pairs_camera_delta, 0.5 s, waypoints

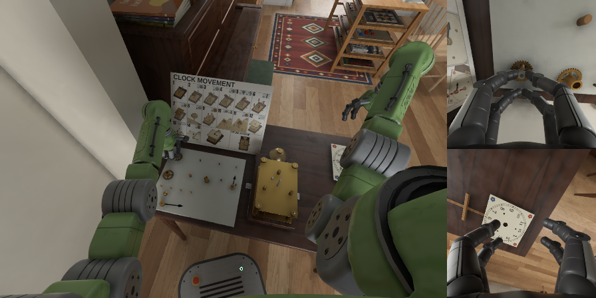R 487 -85 710, 0 57 82, -21 -81 55, 69, tips 18 -43 146, 18 43 147, -18 43 147, -18 -43 147. L -221 22 850, 0 56 83, -16 82 -56, 8, tips 18 12 146, 18 -12 146, -18 -5 146, -18 7 146. Base. Camera 742, 0 -57 -82

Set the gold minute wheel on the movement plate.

R: position x=+0 y=+0 z=+0 rotation rx=+0.2 ry=+0.0 rz=+0.0 grip=-1 index index_x=+0 index_y=+0 index_z=+0 middle middle_x=+0 middle_y=+0 middle_z=+0 ring ring_x=+0 ring_y=+0 ring_z=+0 | L: position x=+0 y=-20 z=-30 grip=-8 thumb thumb_x=+0 thumb_y=-14 thumb_z=-6 index index_x=+0 index_y=+19 index_z=-9 middle middle_x=+0 middle_y=+19 middle_z=-11 ring ring_x=+0 ring_y=-18 ring_z=-10 | base forward=+0 left=+0 turn_left=+0.0
